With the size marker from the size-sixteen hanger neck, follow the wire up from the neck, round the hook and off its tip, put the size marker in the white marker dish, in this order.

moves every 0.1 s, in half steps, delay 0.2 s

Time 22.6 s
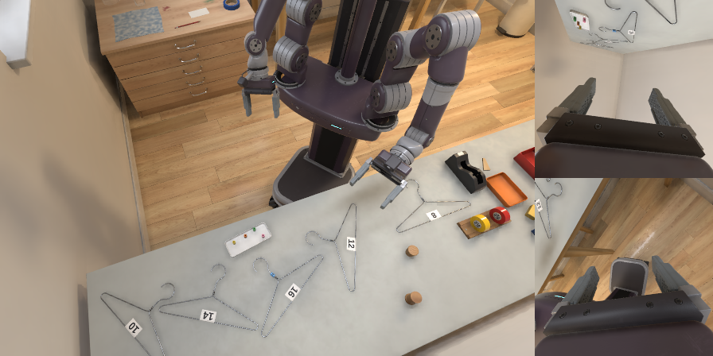C560 R497691426508590457407523529094e528592485 L570683343431529434569498427094e606601403

hold
R500496500 L500496500
R500488500e500488500 L500488500e500488500
R500476500e499476498 L500476500e500476497
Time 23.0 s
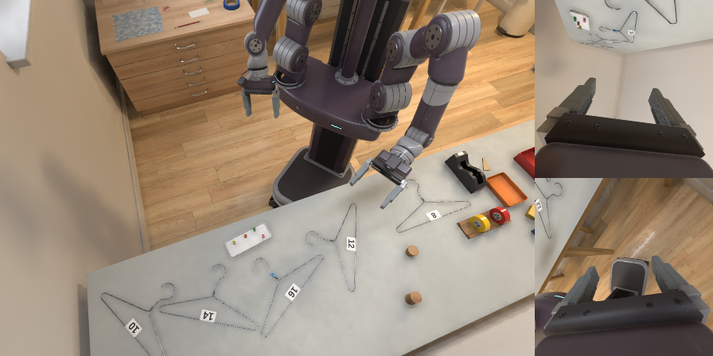C560 R497691426508590457407523529094e528592485 L570683343431529434569498427094e606601403

R498466501e499464498 L498464501e500466497
R498456501e502460503 L498456501e498458504
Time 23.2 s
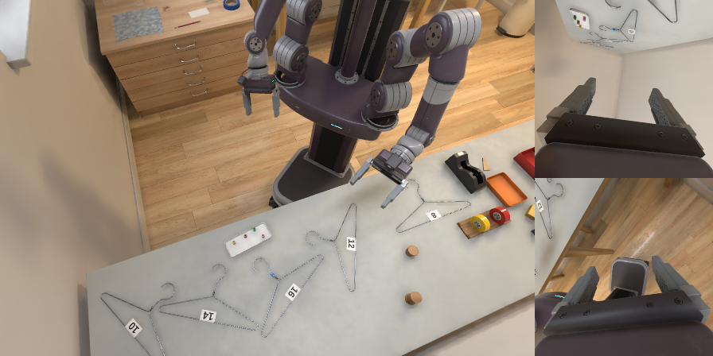C560 R497689426508590457407523529094e529591485 L570681343431529434569498427094e606600403

R501448502e508458507 L501448502e498452511
R501448502e506456505 L501448502e499452508
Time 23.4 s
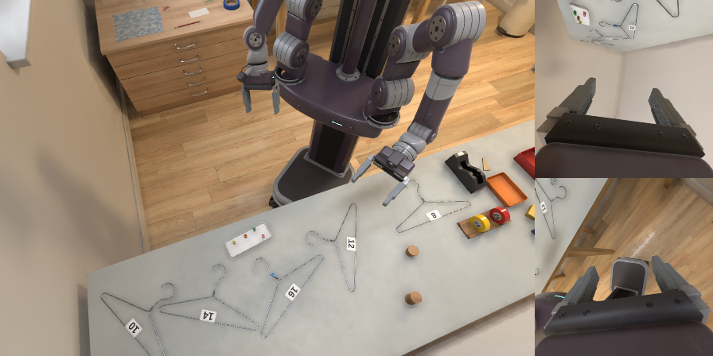C560 R497685426508590457407523529094e528587485 L570677343431529434569498427094e606596403

R500452500e501456502 L500452503e500454503
R500456500e499456498 L498456501e500456500
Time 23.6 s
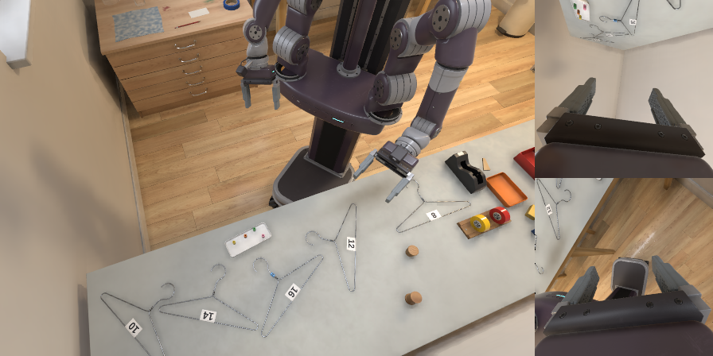C560 R497679426508590457407522529094e529583486 L570671343431529434569498427094e606591404

R500458500e499456498 L499456498e500458497
R498456501e499456498 L500456500e500458500
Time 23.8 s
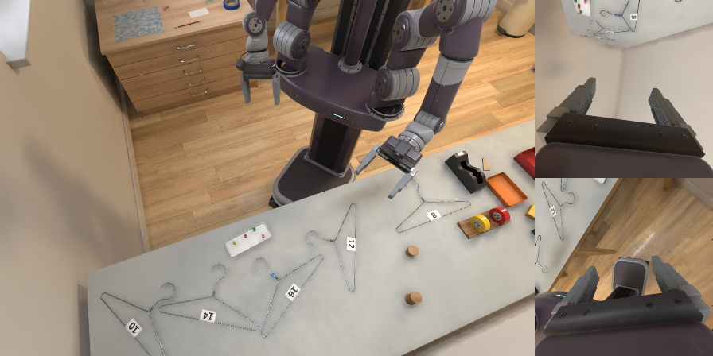C560 R497674426508590457407522529094e530578486 L570666343431529434569498427094e606586405

R498456501e500456500 L500456500e500458500
R500456500e500456500 L500456500e500456500
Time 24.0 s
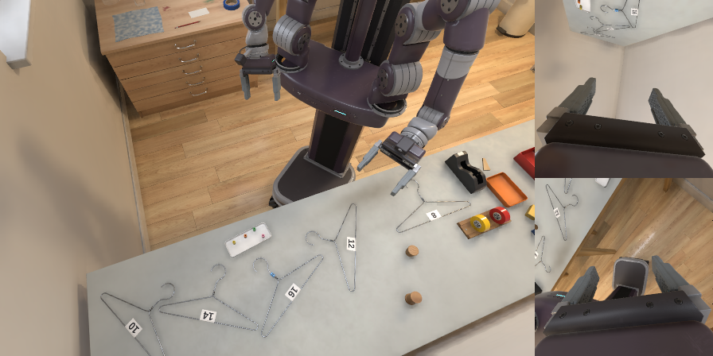C560 R497669426508590457407523529094e529573486 L570662343431529434569498427094e606581405

R500456500e500458500 L498456501e500456500
R500456500e500458500 L498456501e500456500
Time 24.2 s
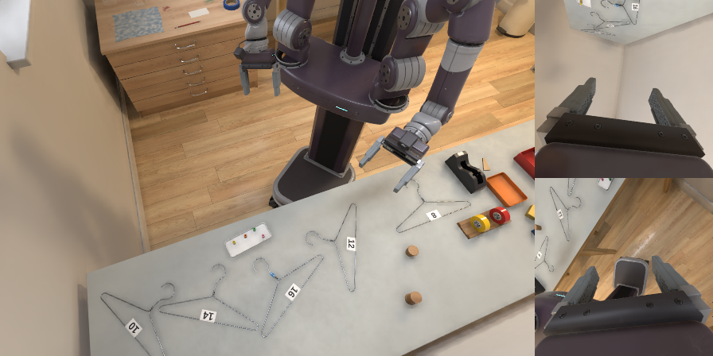C560 R497666426508590457407523529094e529568486 L570658343431529434569498427094e606577405

R500458500e499458498 L500458500e500458497
R500458500e500458500 L500456500e500458500
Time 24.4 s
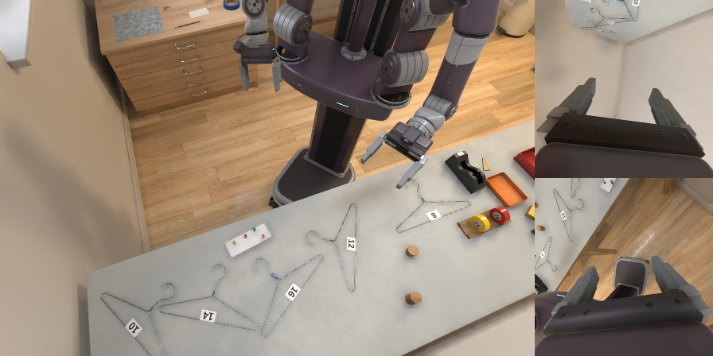C560 R497660426508590457407522529094e529564486 L570652343431529434569498427094e606572405

R500460503e499458498 L500458500e502460499
R500458503e499456498 L500458503e500458497
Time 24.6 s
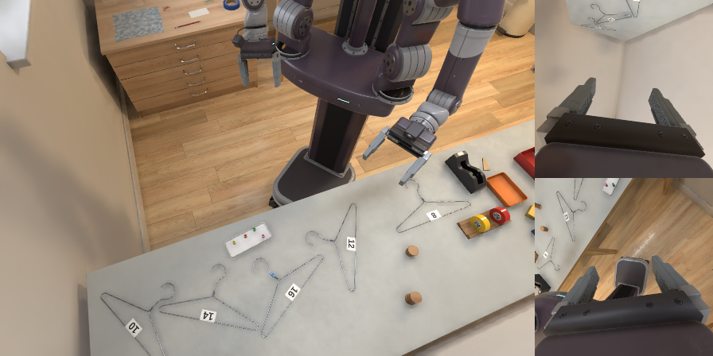C560 R497655426508590457407523529094e529559486 L570648343431529434569498427094e606568405

R500456500e500456500 L500456503e502456499
R500458500e499458498 L500458500e500458497
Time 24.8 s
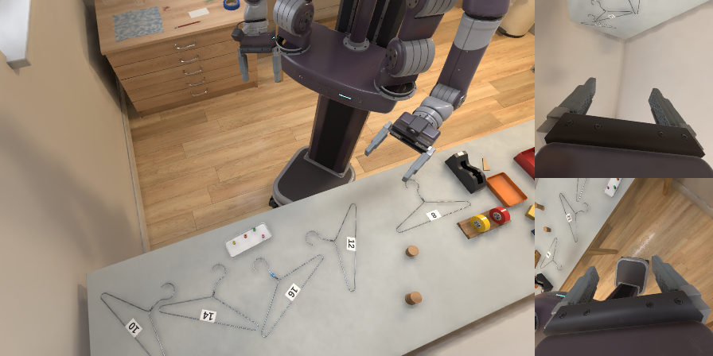C560 R497652426508590457407523529094e529555486 L570644343431529434569498427094e606563405

R500466500e494458495 L500466500e503464490
R500476500e492466493 L500478500e503474488
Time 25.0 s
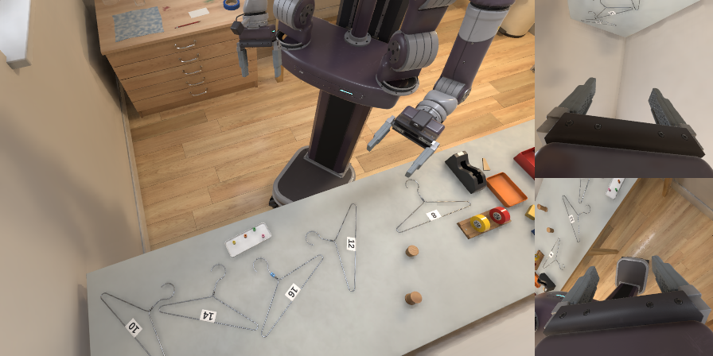C560 R497646426508590457407523529094e529550486 L570638343431529434569498427094e606558405

Re496484495 L500490500e502488493
hold
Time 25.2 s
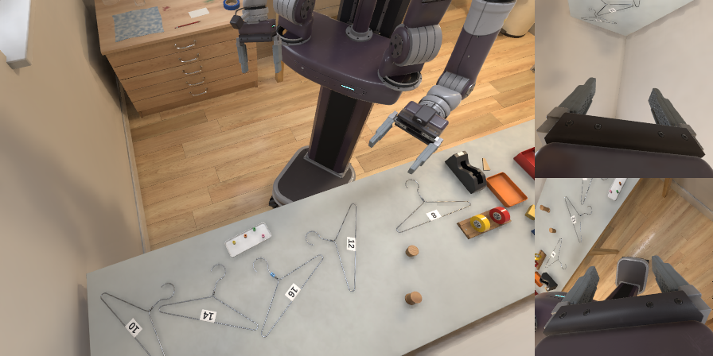C560 R497644426508590457407523529094e529545485 L570636343431529434569498427094e606554404

R498498501
hold
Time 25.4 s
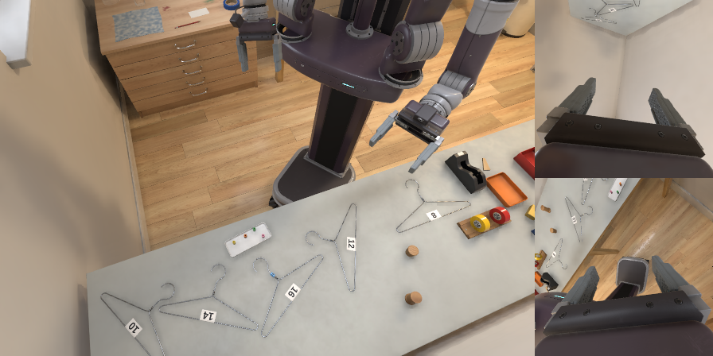C560 R497643426508590457407523529094e528543485 L570635343431529434568498427094e606553403

hold
hold
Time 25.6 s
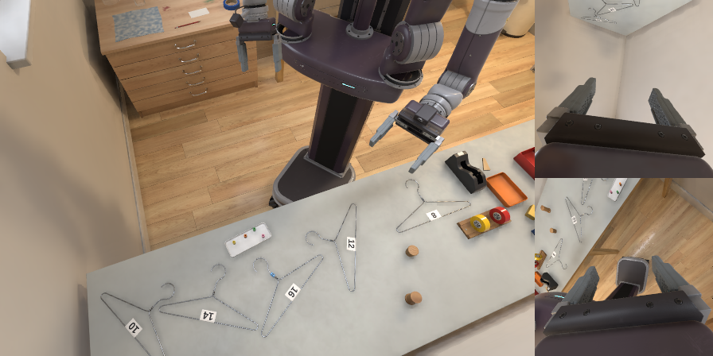C560 R497642426508590457407523529094e528543485 L570635343431529434569498427094e606553403

B502498503
B505493509
B510486517
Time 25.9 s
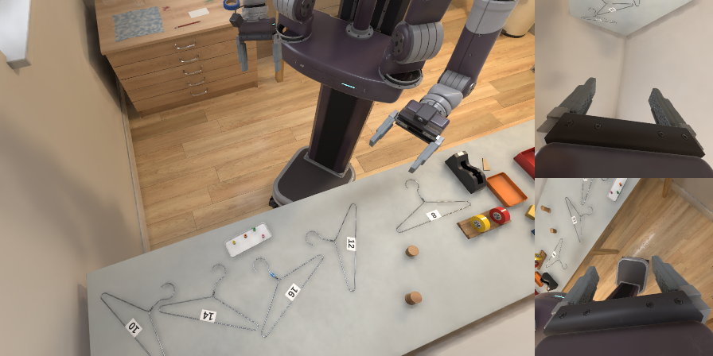C560 R497642426508590457407523529094e528543485 L570635343431529434569498427094e606553403

B514480525
B519474532
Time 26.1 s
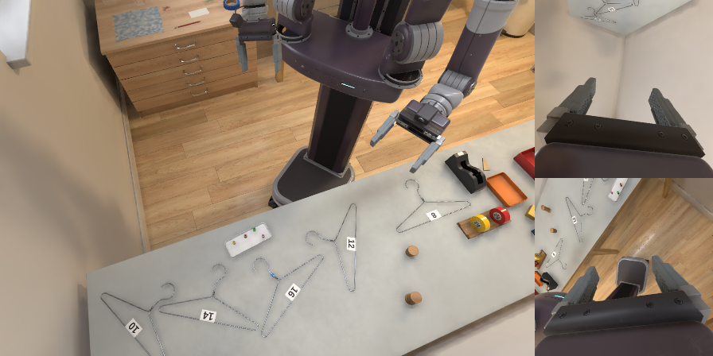C560 R497642425508590457407522528094e527543484 L570635343431529433569498428094e605553403

B523468539
B527464546
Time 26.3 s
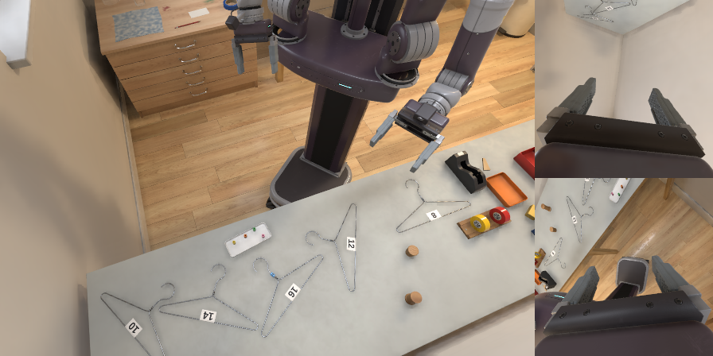C560 R493642422510590457406522525094e521543483 L570635343434529431572498431094e602553405

B531460552
B535455558
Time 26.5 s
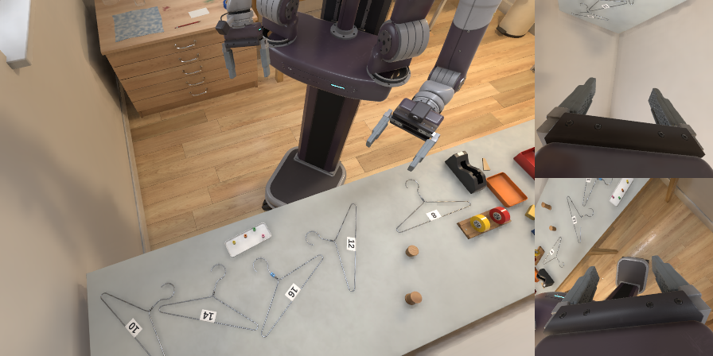C560 R487642418512590458405522520094e512543479 L568634343438529427576498435094e598553406

B538452563
B540449566
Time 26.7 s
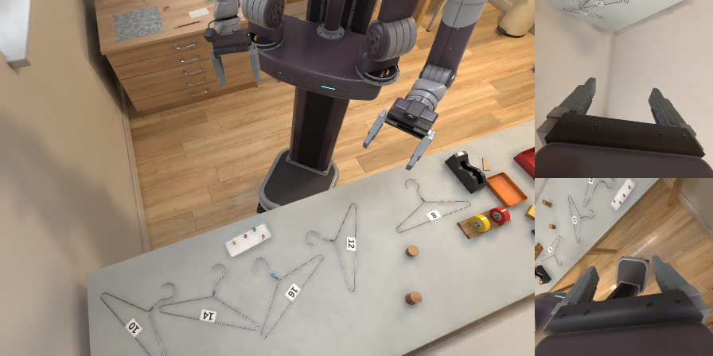C560 R481642411516590459403522512094e500543474 L567634343444529423580498441094e592553408

B542446569
B543445571
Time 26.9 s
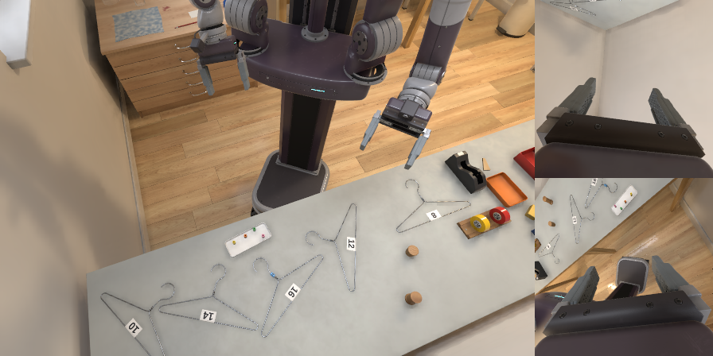C560 R473642402519590461403522503094e487543467 L565634342451529418586498448094e584553409

B545444573
B545444574
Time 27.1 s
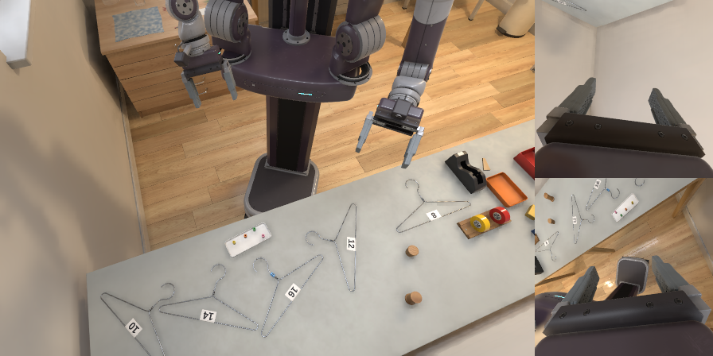C560 R467642394522590462403522496094e472543458 L564634341458529414589498455094e575553410

B545444574
L500500497 B545444572
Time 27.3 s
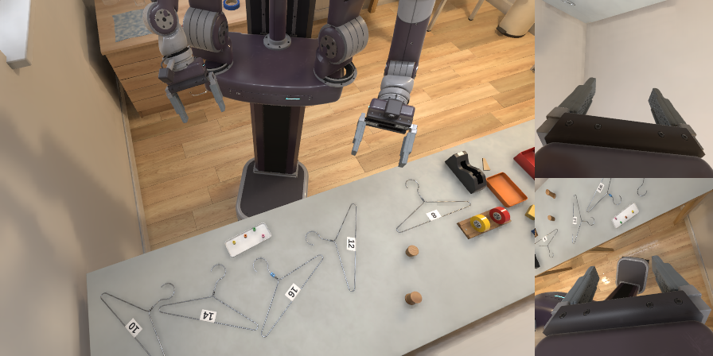C560 R460642383526590465404523485094e459543446 L562634341467529410594498465094e566553410

B543446569
B541448567
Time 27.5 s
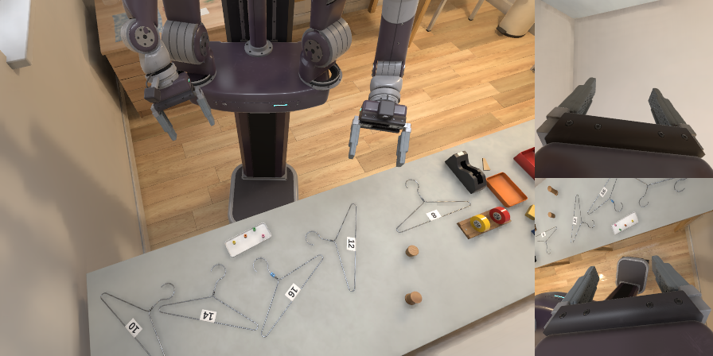C560 R453642366531590469407523472094e446543432 L560634339480529406598498479094e556553409

B538451564
B535455559
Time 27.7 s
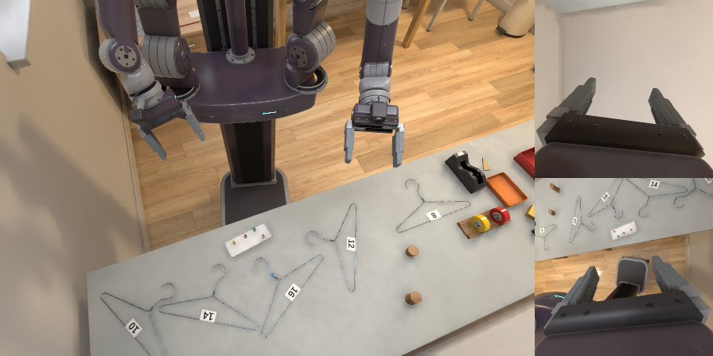C560 R449642353534590472410523462094e435543418 L558634337490529405599498489094e547553406

B532458554
B528462548
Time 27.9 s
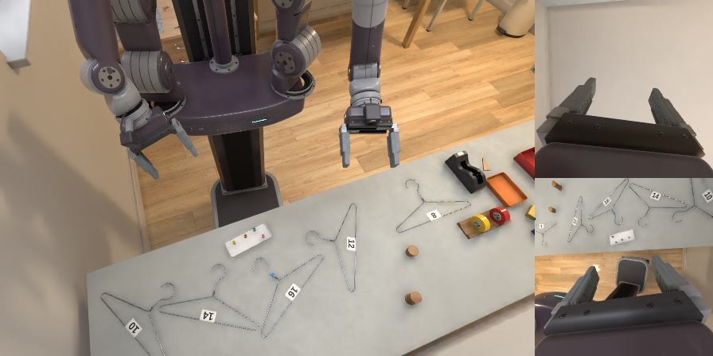C560 R447642341537590476414523454094e427543405 L557634336499529404600497499094e539553404

B525467542
B521473535
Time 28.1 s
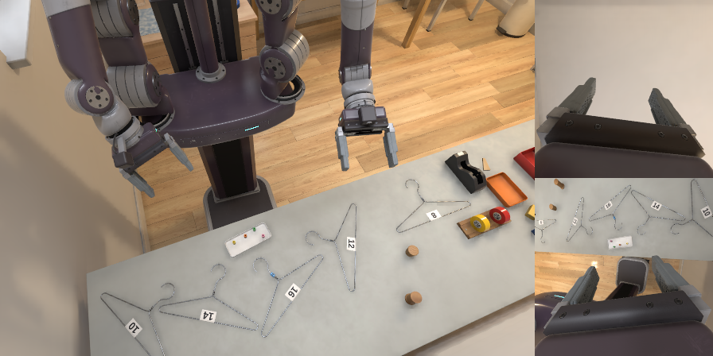C560 R446642331539590479419523447094e421543392 L556634334507529405600498507094e533553401

B516478527
B511484519
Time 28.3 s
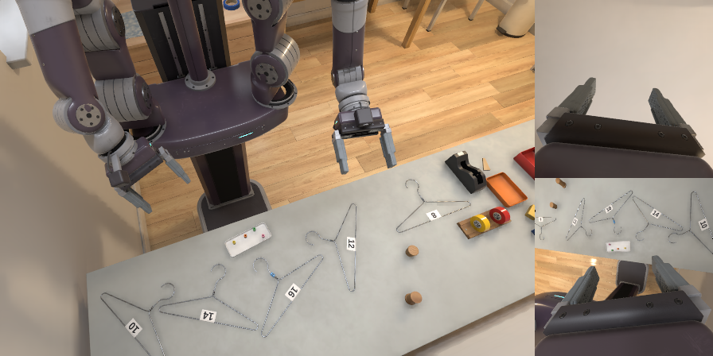C560 R446642322540590482422523441094e416543382 L555634333514529405599498513094e528553398

B507490512
hold
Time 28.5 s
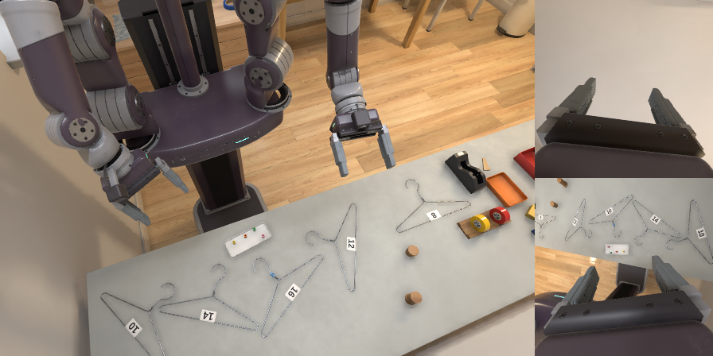C560 R446642316541590484425523438094e414543376 L555635332518529406598498518094e525553396

hold
hold
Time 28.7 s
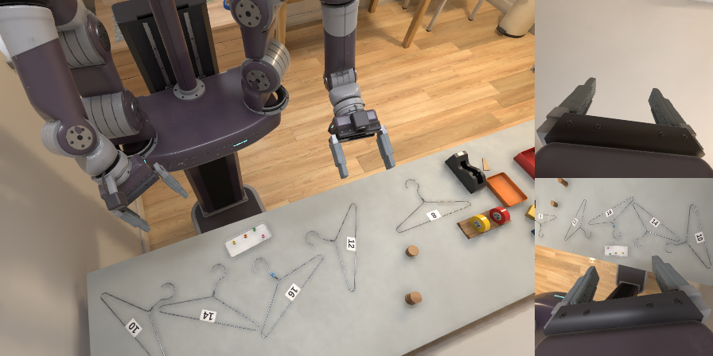C560 R446642314541590484426523437094e413543372 L555635332520529406598498520094e523553395

L500502500502502499500
L492514489508506497500
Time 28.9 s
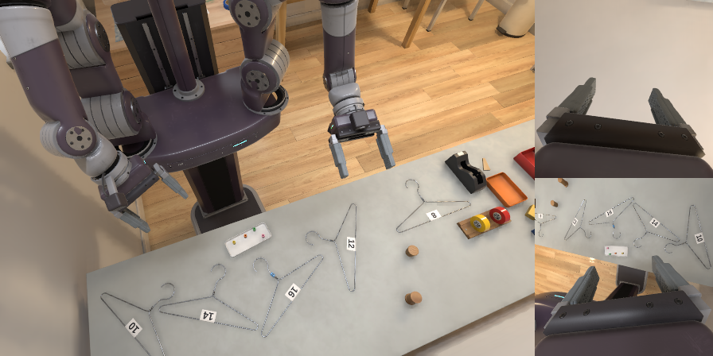C560 R446642314541590484426523437094e413543372 L555634332520529406598498520094e523553395

L479532476515516494500
L468554464526528488500
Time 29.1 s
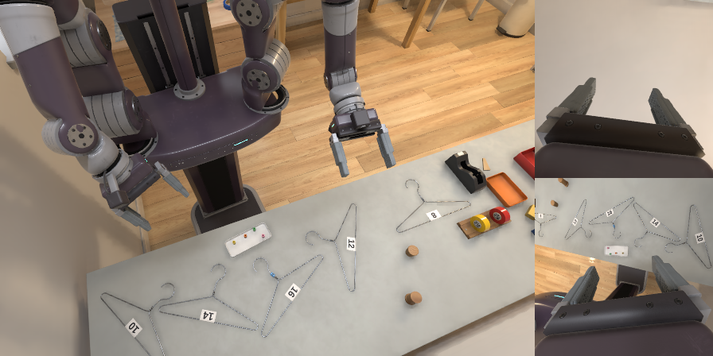C560 R447642315541590484426522437094e413543372 L555635333520529406598498520094e524553395

L455578457535540481500
L441596452543552475500
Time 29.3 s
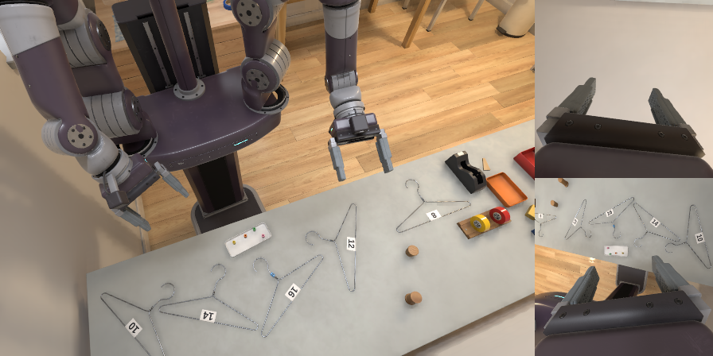C560 R447642314541590484426523437094e413543372 L553638330515534407599494514094e525553393

L431610452547562466500
L422620457550572457500
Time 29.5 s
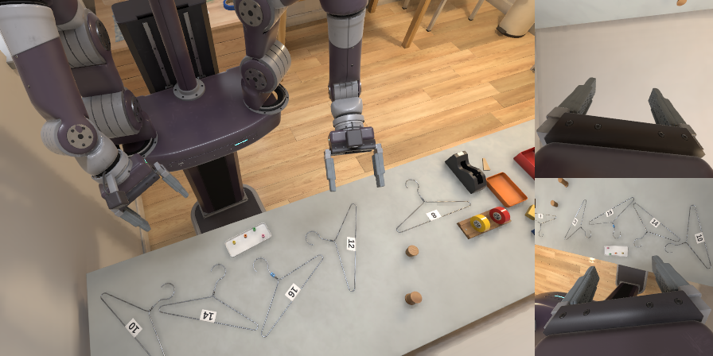C560 R447642314541590484426523437094e413543372 L550644327508541409599489503094e527555389

L417626463551582448500
L419624469549588442500
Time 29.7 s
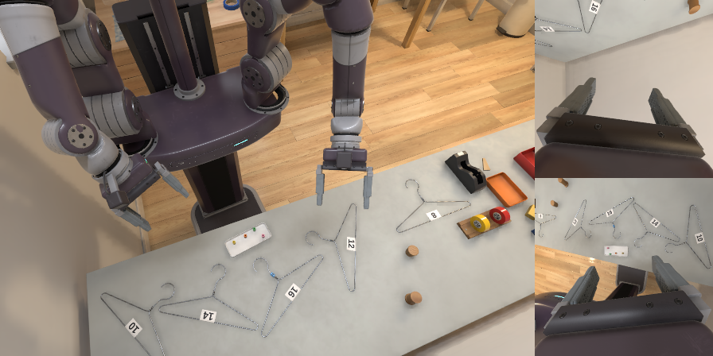C560 R447642314541590484426522437094e413543372 L542658320491559420594477473094e529559381

L424618472544590436500
L429606473539592433500
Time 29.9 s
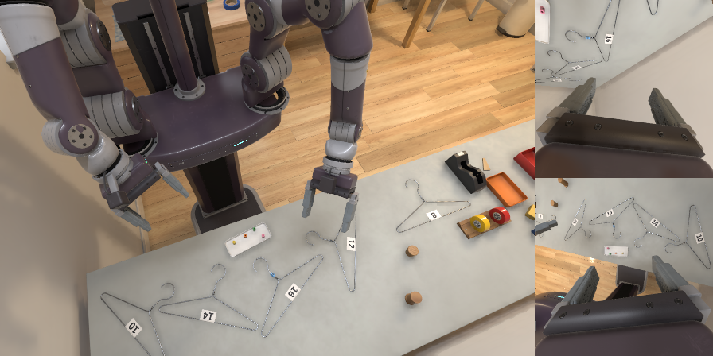C560 R447642314541590484426522437094e413543372 L533672316482575437575469442094e529563370

L437590473532592433500
L441574469524588436500
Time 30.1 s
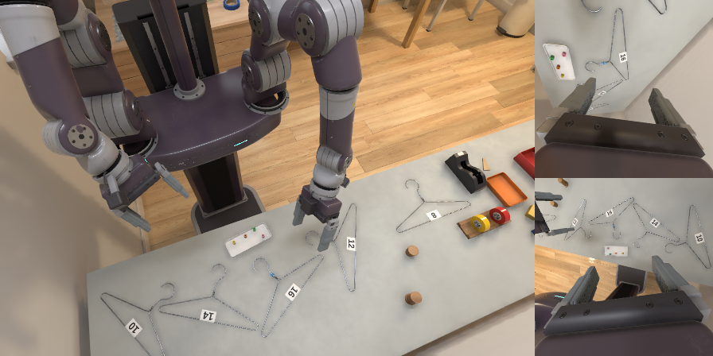C560 R447642314541590484426522437094e413543372 L525685313483588456543467416094e524569359

L444558470517580439500
L449542469512570446500
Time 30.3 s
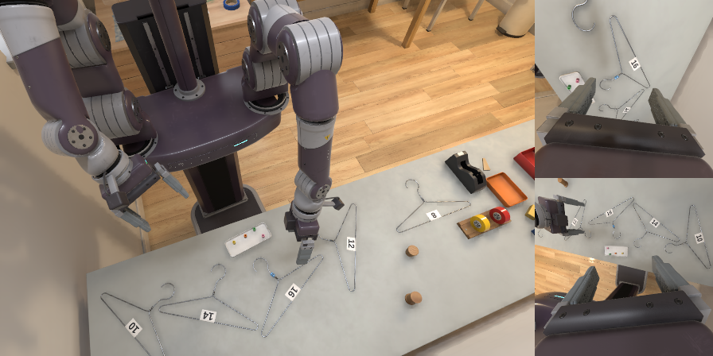C560 R447642314541590484426522437094e413543372 L518696310493596472504472404094e516575349

L454528472508558454500
L462518476503544465500
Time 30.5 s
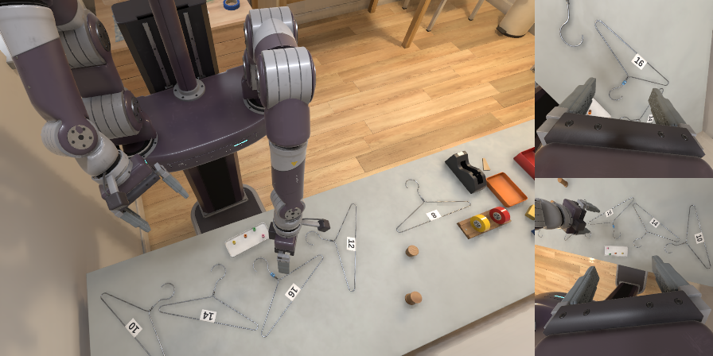C560 R447642314541590484426522437094e413543372 L512703306507598479469482407094e506581343

L472510483502530476500e456526495
L486504491500516487500e476516501
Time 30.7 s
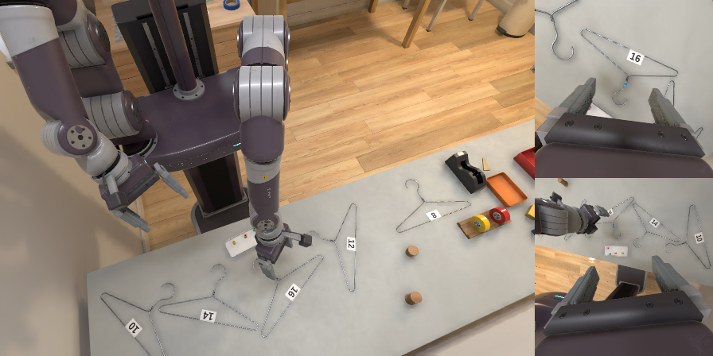C560 R447642314541590484426522437094e413543372 L507706303519596479447493416094e498586339

L496500498499506496500e491508502
hold
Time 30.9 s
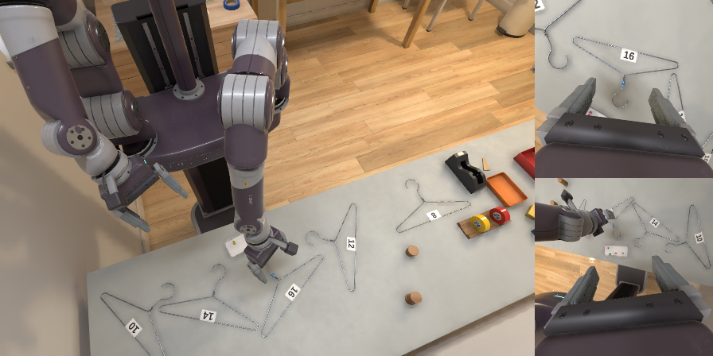C560 R446642314541590484426523437094e413543372 L504708301526594478436499423094e493589339

hold
hold
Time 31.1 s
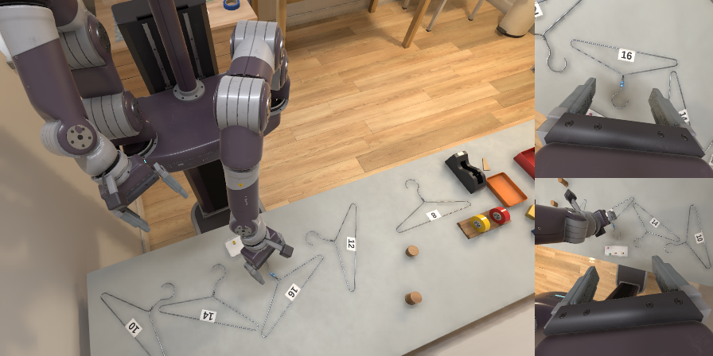C560 R447642314541590484426523437094e413544373 L503708301527593477434500424094e491589339

hold
hold
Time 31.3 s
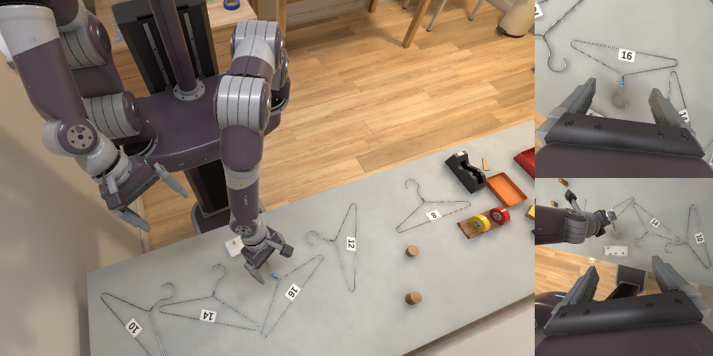C560 R447642314541590484426523437094e413544373 L504708301527593477434500424094e491589339

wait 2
R503506490499496498460 L500498503500500500466
R506514475499490498460 L500502503
R515530454499480496460 L498506501
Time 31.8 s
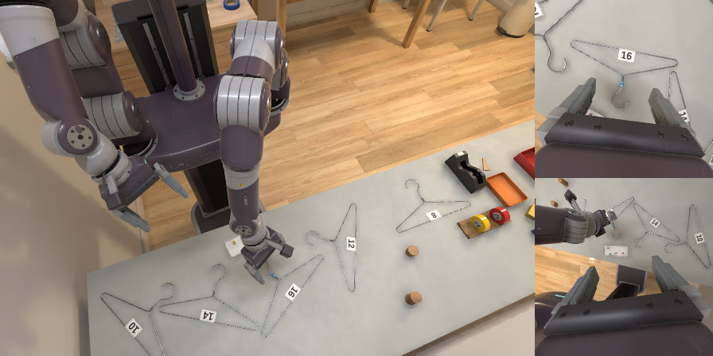C560 R447642314541590484426523436094e413544373 L504708301527593477434500424094e492589339

R524546436497474492460 L498510501
R534558429494472489460 L498512501
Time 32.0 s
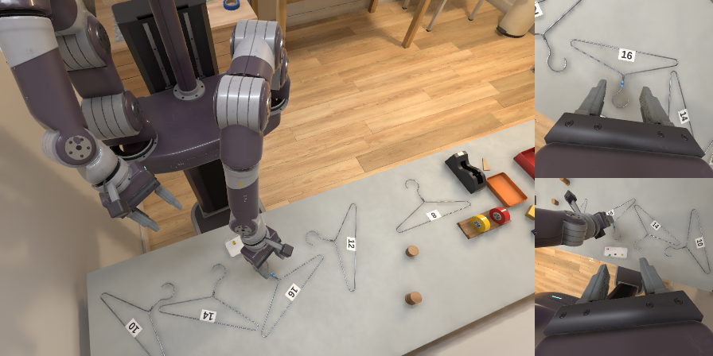C560 R448645310543589486430523433053e414544368 L503708301527593477434500424060e491590339

R542562436493470488486 L498514504
R549566442493470488500 L496512505
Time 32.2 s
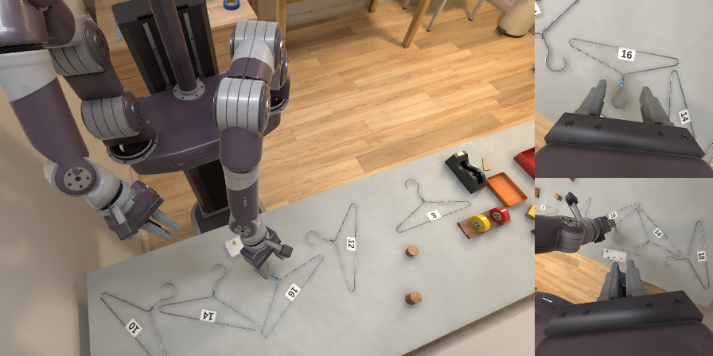C560 R451650302547588490438525425000e416545354 L503710301527593477434500425060e491590339

R557568449490472487500 L498510504
R561568454490474487500 L499512506
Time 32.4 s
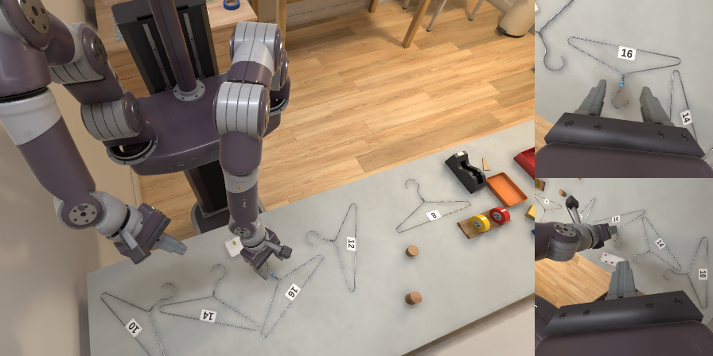C560 R454656297551586493446526420000e418550340 L503711301527593477435500424060e491592339

R563568460490474487500 L501512504
R566570465489474486500 L500512503
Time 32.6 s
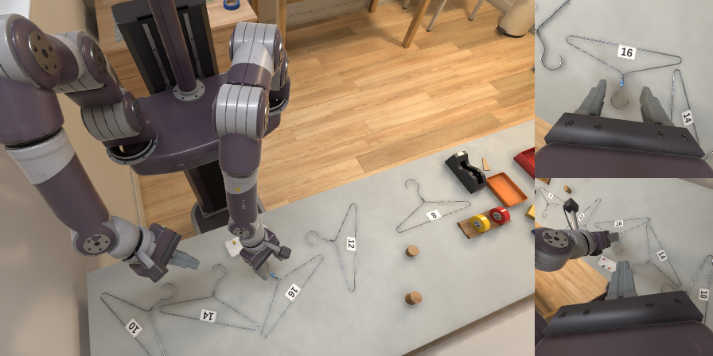C560 R460663291555584497456526414000e421557329 L502712301527593477434500424060e491593338

R569572468489476486500 L500512503
R569570472491476484500 L500512503
